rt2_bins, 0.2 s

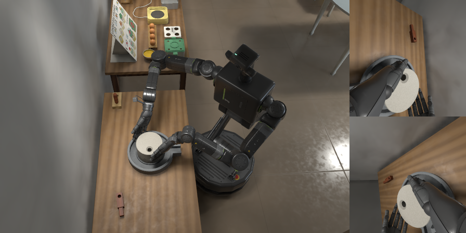R 549 -254 181, 47 87 -18, 49 -43 -76, 29, tips 56 104 74, 27 144 97, 5 153 102, -16 145 97, -39 123 85. L 560 -205 179, 19 -96 -22, -59 -29 75, 29, tips 55 -104 74, 27 -143 97, 4 -153 102, -16 -144 98, -38 -123 85. Base. Camera 1107 398 1549, -45 -37 -81, -66 75 2

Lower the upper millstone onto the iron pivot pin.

0 130 116 125 116 130 128 178 128 128 128 128 128 128 128 128 128 128 128 128 128 128 128 134 137 126 140 126 128 179 128 128 128 128 128 128 128 128 128 128 128 128 128 128 128 128 128 128
